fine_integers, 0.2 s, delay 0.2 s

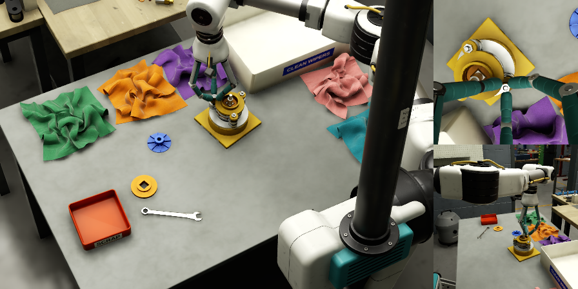R 671 -78 91, -7 -8 -99, 85 52 -10, 10, tips 0 -12 198, 10 4 199, -9 6 199. Base. Camera -282 482 1468, 49 -30 -82, -45 -89 6
67108,-7785,9127,-15165,-27164,1576,1010,0,-1207,19847,996,445,19918,-938,640,19936,0,0,0

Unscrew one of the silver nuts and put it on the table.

67147,-7740,9668,-15202,-27142,1577,1373,0,-1240,19942,1217,640,19910,-1151,750,19929,5,6,0
